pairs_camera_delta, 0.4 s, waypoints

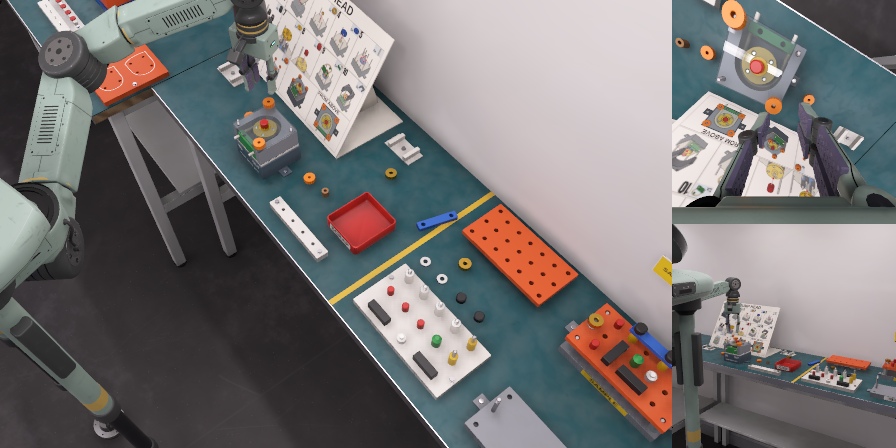R -159 -304 1399, 3 56 83, -89 -37 28, 36. Base. Camera 1144, -3 -56 -83

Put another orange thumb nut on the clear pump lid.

position x=-23 y=-23 z=+24 rotation rx=-1.3 ry=-27.1 rz=-40.1 | base forward=+0 left=+0 turn_left=+0.0
